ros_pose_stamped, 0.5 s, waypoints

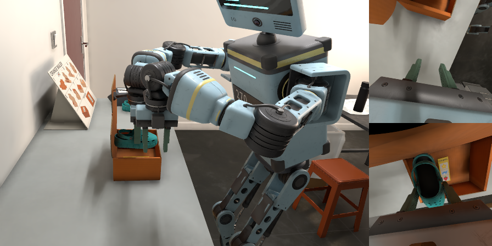R 544 55 146, 0 0 -100, -14 -99 0, 59. L 522 242 198, 0 1 -100, -99 12 0, 45. Base. Camera 689 964 594, -30 -87 -39, -95 29 8
right_pose: {position: {x: 0.5444, y: 0.0549, z: 0.1460}, orientation: {x: 0.998, y: -0.070, z: -0.001, w: 0.000}}
right_gripper: {position: 0.0587}
left_pose: {position: {x: 0.5216, y: 0.2424, z: 0.1983}, orientation: {x: -0.662, y: 0.749, z: 0.004, w: 0.001}}
left_gripper: {position: 0.0453}
base: {forward: 0.0000, left: 0.0000, turn_left: 0.000}

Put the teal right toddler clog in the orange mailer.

right_pose: {position: {x: 0.5420, y: 0.0533, z: 0.0991}, orientation: {x: 0.998, y: -0.070, z: -0.002, w: 0.001}}
right_gripper: {position: 0.0528}
left_pose: {position: {x: 0.5216, y: 0.2422, z: 0.1981}, orientation: {x: -0.662, y: 0.749, z: 0.004, w: 0.000}}
base: {forward: 0.0000, left: -0.0001, turn_left: 0.000}
